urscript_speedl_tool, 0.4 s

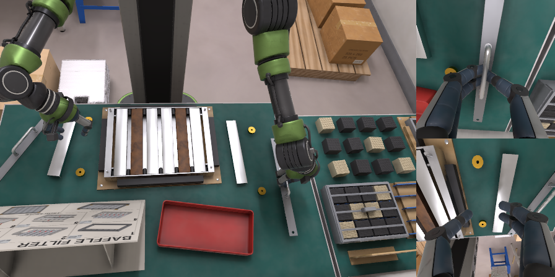R -285 782 390, 0 100 -1, -100 0 -10, 46, tips 0 -32 145, 12 31 146, -12 31 147. L 367 839 294, -1 100 0, 99 1 10, 0, tips 0 4 143, 12 -4 145, -12 -5 145. Base. Camera 877, 12 88 45, 99 -14 0

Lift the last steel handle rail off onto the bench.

speedl(in_tool([0.000, 0.000, 0.000, 0.00, 0.00, 0.00]), a=5) # right
rq_move(161) # right
set_thumb([0.000, 0.000, 0.000]) # right
set_index([0.000, 0.000, 0.000]) # right
set_middle([0.000, 0.000, 0.000]) # right
speedl(in_tool([0.000, -0.001, 0.030, 0.00, 0.00, 0.00]), a=5) # left
rq_move(255) # left
set_thumb([0.000, 0.010, 0.007]) # left
set_index([0.000, -0.013, 0.005]) # left
set_middle([0.000, -0.011, 0.005]) # left
set_base([0.000, 0.000, 0.000])
